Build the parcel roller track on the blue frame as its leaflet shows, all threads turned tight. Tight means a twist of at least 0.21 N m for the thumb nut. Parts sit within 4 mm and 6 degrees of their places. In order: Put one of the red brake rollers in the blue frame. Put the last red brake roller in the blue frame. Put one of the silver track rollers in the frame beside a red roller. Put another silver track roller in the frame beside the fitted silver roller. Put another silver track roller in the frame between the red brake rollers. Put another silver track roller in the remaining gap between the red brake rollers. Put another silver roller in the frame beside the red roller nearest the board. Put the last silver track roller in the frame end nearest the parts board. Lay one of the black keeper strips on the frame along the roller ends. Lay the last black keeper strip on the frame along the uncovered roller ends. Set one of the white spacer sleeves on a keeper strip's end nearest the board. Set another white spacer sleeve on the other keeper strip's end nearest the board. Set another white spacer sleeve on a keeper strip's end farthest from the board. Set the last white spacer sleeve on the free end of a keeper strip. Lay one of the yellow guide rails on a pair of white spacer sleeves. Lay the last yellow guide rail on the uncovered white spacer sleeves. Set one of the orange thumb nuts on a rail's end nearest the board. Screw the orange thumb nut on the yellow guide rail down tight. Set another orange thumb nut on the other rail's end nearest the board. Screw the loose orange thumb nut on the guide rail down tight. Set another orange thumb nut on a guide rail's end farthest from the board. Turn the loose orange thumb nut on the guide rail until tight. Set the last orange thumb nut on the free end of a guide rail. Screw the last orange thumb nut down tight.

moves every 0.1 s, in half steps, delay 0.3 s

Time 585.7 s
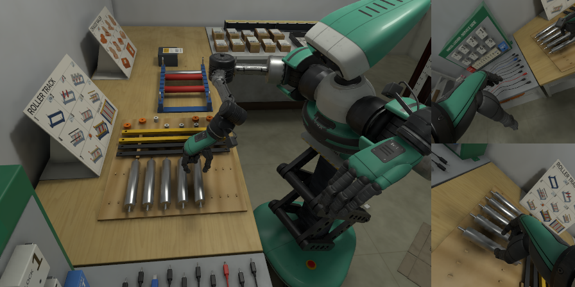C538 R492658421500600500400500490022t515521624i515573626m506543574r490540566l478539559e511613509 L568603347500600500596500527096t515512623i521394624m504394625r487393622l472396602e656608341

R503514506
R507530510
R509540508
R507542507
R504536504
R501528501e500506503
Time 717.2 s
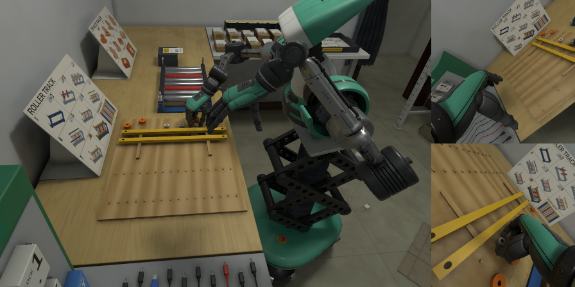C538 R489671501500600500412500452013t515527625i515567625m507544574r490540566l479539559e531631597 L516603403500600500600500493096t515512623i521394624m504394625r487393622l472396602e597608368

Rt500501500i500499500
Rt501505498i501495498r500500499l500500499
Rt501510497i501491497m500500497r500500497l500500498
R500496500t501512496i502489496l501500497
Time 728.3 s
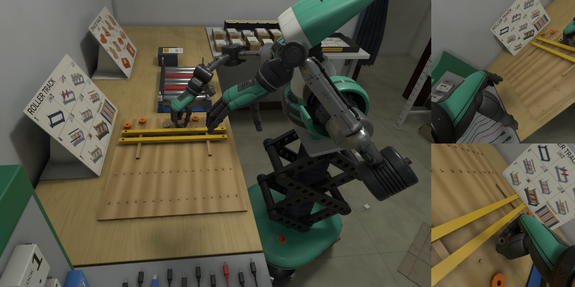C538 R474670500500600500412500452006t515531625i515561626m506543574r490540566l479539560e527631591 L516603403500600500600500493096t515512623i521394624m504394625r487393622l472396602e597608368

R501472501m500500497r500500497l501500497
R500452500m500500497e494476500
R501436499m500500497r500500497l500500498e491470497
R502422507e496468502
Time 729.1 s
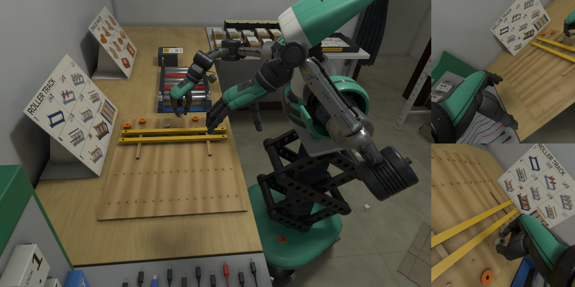C538 R474655501500600500412500452005t515532624i516560625m506544567r490540559l479540554e525626591 L516603403500600500600500493096t515512623i521394624m504394625r487393622l472396602e597608368

R514474601m500501498r499501499
R514490607
R516496608
R516500608r500501499l500501499
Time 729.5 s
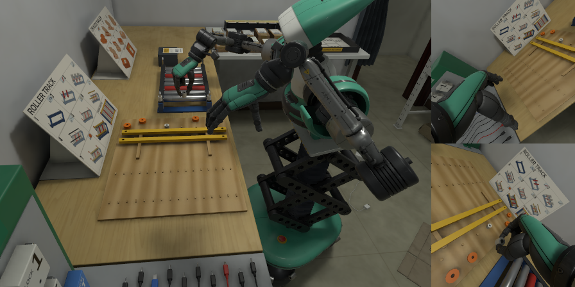C538 R476641517500600500412500452005t515532624i516560625m506544564r490541557l479540552e531620600 L516603403500600500600500493096t515512623i521394624m504394625r487393622l472396602e597608368

R516500608
R514498607501502501500
R514498607
R516500608
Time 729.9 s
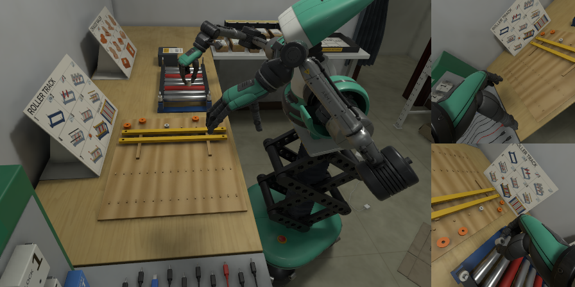C538 R480640540500600500412500452006t515532624i516560625m506545563r490542556l478541551e549618614 L516603403500600500600500493096t515512623i521394624m504394625r487393622l472396602e597608368

R516500608
R516500608501500499500
R516500608e564488508
R514500610e555490503
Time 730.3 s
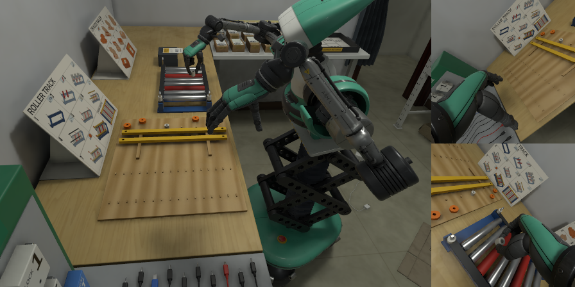C538 R483640563499600500412499452006t515532624i516560625m506545563r490542556l478542551e569613623 L516603403500600500600500493096t515512623i521394624m504394625r487393622l472396602e597608368

R514498610e551492501
R516500608
R516498606
R516500608503500500500
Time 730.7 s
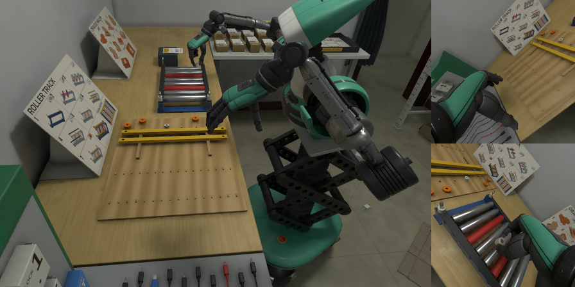C538 R486641587500600499412500452006t515532624i516560625m506545563r490542556l478542551e584610624 L516603403500600500600500493096t515512623i521394624m504394625r487393622l472396602e597608368

R516500608
R516502603
R514502596
R512504583
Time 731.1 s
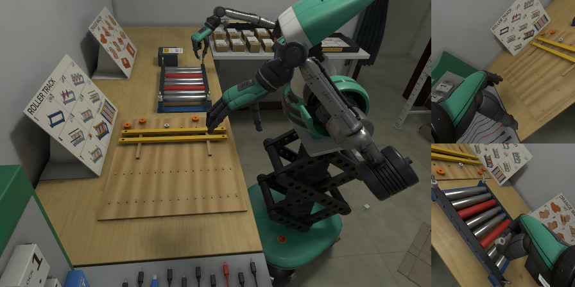C538 R490640610500600500412499452006t515532624i516560625m506545563r490542556l478542551e591608624 L516603403500600500600500493096t515512623i521394624m504394625r487393622l472396602e597608368

R510506568
R507506551
R505508532
R502508518t502512497i501490497m500500499r500501500
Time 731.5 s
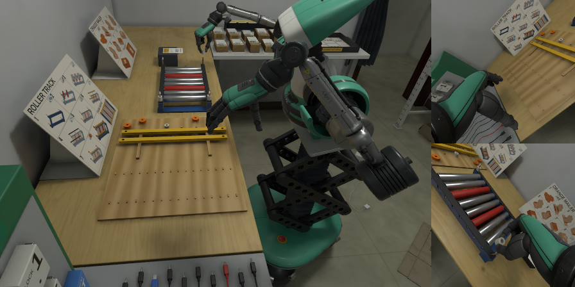C538 R492641630499600499412499452006t515532624i516560625m506545563r490542556l478542551e592608624 L516603403500600500600500493096t515512623i521394624m504394625r487393622l472396602e597608368

R502504507
hold
hold
hold
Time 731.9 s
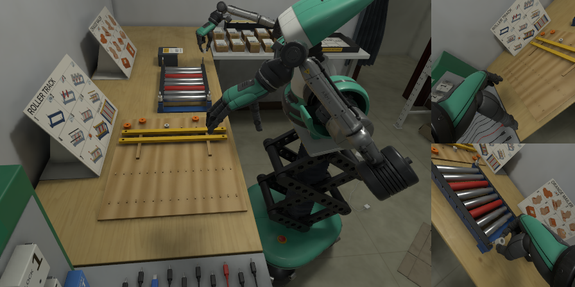C538 R493643636500600500412499452006t516532624i516560625m506545563r490543556l478542551e591608624 L516603403500600500600500493096t515512623i521394624m504394625r487393622l472396602e597608368

R500498500500502500500
hold
R500500500
R500500500
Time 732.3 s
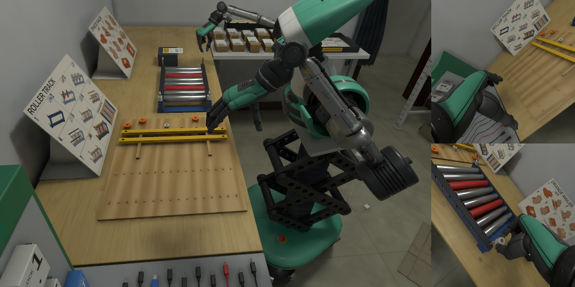C538 R493643636500600500412500452005t516533624i515561625m507545562r490543556l478542551e591608624 L516603403500600500600500493096t515512623i521394624m504394625r487393622l472396602e597608368

Rt500511497
hold
R499506499
R494518497
R491524497
R491520497
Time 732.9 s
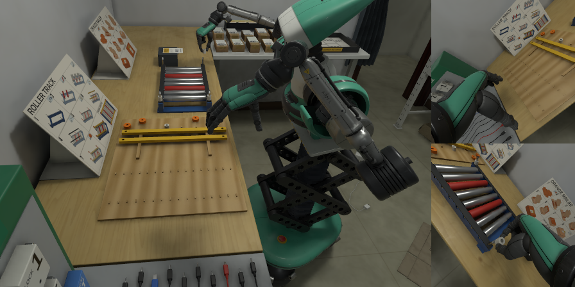C538 R493643636500600500412500453005t516533624i515561625m507545562r490543556l478542551e591608624 L516603403500600500600500493096t515512623i521394624m504394625r487393622l472396602e597608368

R496514499
R500510500
R501510501
R500510500
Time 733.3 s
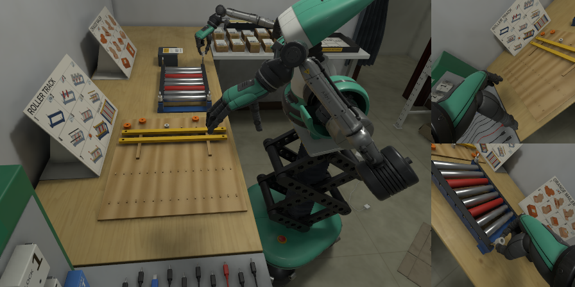C538 R492647636500600500412500453005t516533624i515561625m507545562r490543556l478542551e590608624 L516603403500600500600500493096t515512623i521394624m504394625r487393622l472396602e597608368

R501508499
Rt499511497
hold
hold
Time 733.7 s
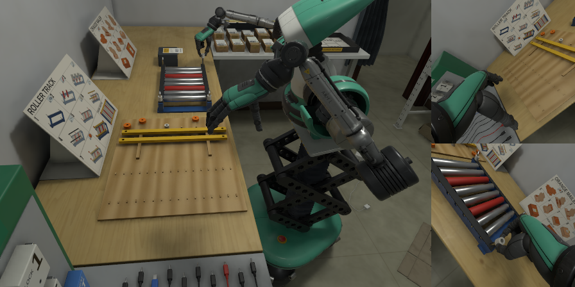C538 R492649636500600500412500453005t516533624i515561625m507545562r490543556l478542551e590609624 L516603403500600500600500493096t515512623i521394624m504394625r487393622l472396602e597608368

R500512500
R499526501
R499532501
R500532500
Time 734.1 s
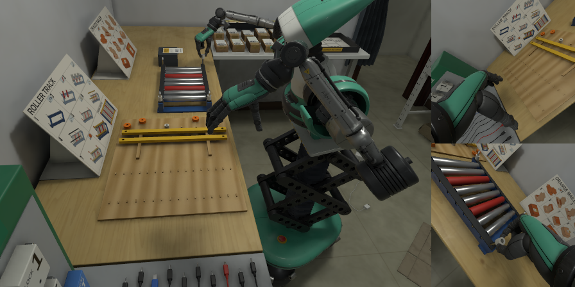C538 R492650635500600500412500453005t515533624i515561625m507545562r490543556l478542551e591608624 L516603403500600500600500493096t515512623i521394624m504394625r487393622l472396602e597608368

R500530500
R500522500
R500512500
hold
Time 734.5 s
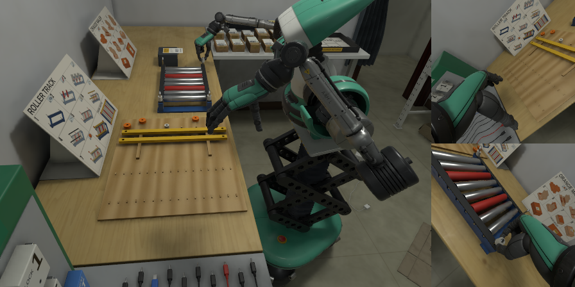C538 R492656635500600500412500453006t515533624i515561625m507545562r490543556l478542551e591609624 L516603403500600500600500493096t515512623i521394624m504394625r487393622l472396602e597608368

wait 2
Rt500506498i501494498
Rt500501500i500499500
Rt500499500i500501500
Rt500498500i500502500
Rt500498500i500502500
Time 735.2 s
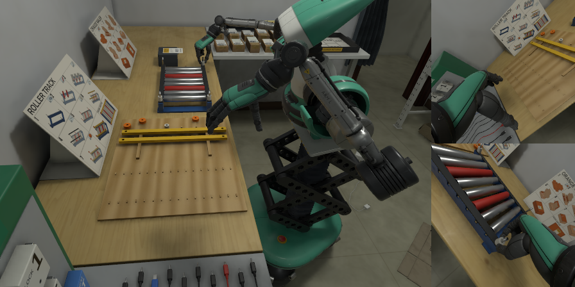C538 R492659635500600500412499453006t515532624i515561625m507545562r490543556l478542551e591609624 L516603403500600500600500493096t515512623i521394624m504394625r487393622l472396602e597608368

Rt500497500i500503500
Rt500495500i500505500m500499504r500498503l500499503
Rr500497504
Rm500499508r500498506l501498506
Rm500499507l501499503
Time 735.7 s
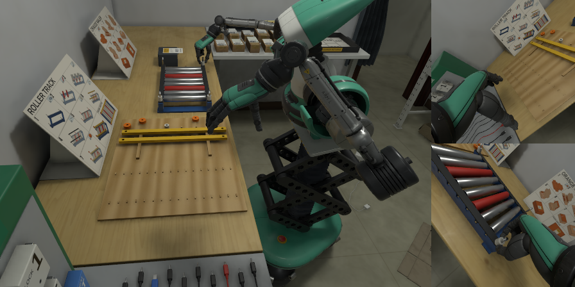C538 R492659635500600500412499453010t515529625i515564626m507545562r490543556l478542551e591609624 L516603403500600500600500493096t515512623i521394624m504394625r487393622l472396602e597608368

Rm500500506
Rm500499503r500500502l500500502
R500498500m500500502r500500502
R500496500r500500502
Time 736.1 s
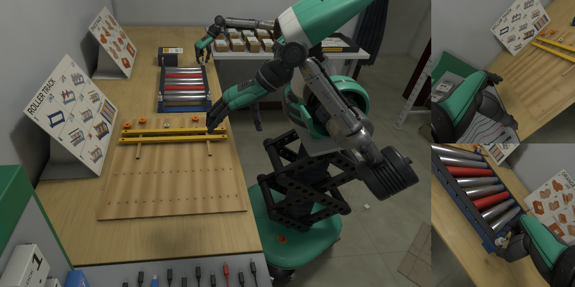C538 R492659635500600500412499453016t515525624i515568626m507543570r490541562l479540556e591609624 L516603403500600500600500493096t515512623i521394624m504394625r487393622l472396602e597608368

R500484500m500501501r500500502l500500502
R500468500r500500502
R500452500
R500436497
